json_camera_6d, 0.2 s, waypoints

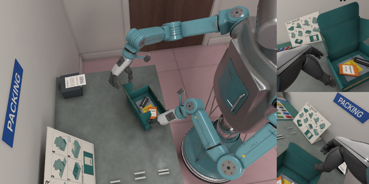R -69 -43 1140, 13 66 74, -88 42 -21, 47, tips 15 16 125, 21 78 126, 4 78 125. L 107 135 1224, -18 21 96, 86 -45 26, 92, tips 15 7 125, 21 -100 126, 4 -100 126. Base. Camera 1211, -2 -55 -84
{"right": {"position": [-0.069, -0.043, 1.140], "rotation": [0.450, 0.629, -0.633, -0.883, 0.417, -0.214], "gripper": 0.047, "thumb": [0.015, 0.016, 0.125], "index": [0.021, 0.078, 0.126], "middle": [0.004, 0.078, 0.125]}, "left": {"position": [0.107, 0.135, 1.224], "rotation": [-0.483, -0.870, 0.100, 0.856, -0.446, 0.261], "gripper": 0.092, "thumb": [0.015, 0.007, 0.125], "index": [0.021, -0.100, 0.126], "middle": [0.004, -0.100, 0.126]}, "base": [0.000, 0.000, 0.000]}

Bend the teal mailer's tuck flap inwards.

{"right": {"position": [-0.066, -0.027, 1.156], "rotation": [0.450, 0.629, -0.633, -0.883, 0.417, -0.214], "gripper": 0.038, "thumb": [0.015, 0.022, 0.124], "index": [0.021, 0.074, 0.125], "middle": [0.004, 0.076, 0.124]}, "left": {"position": [0.101, 0.135, 1.248], "rotation": [-0.484, -0.870, 0.100, 0.856, -0.446, 0.261], "gripper": 0.091, "thumb": [0.015, 0.007, 0.125], "index": [0.021, -0.100, 0.126], "middle": [0.004, -0.100, 0.126]}, "base": [0.000, 0.000, 0.000]}
